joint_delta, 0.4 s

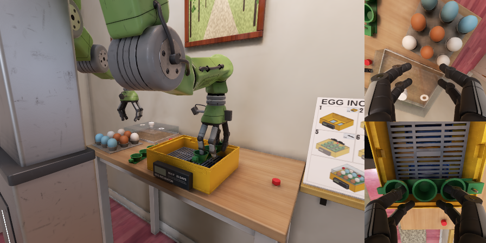R joints -6 -47 51 93 140 119 146, 311 -173 101, 0 0 -100, 100 0 0, 71, tips 18 -44 147, 18 43 147, -18 31 146, -18 -31 146. L joints 30 -29 76 45 143 114 46, 404 386 125, 0 0 -100, -40 91 0, 56, tips 18 36 147, 18 -36 147, -18 -36 147, -18 36 147. Torso joints 848. Base. Camera -210 -439 320, 78 59 -21, 61 -79 0

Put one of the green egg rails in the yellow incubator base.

R499506492496504490506485t500508500i500488499m500497499r500502499 L500500500500500500500501t500500500i500499500m500499500r500501500 B500500500
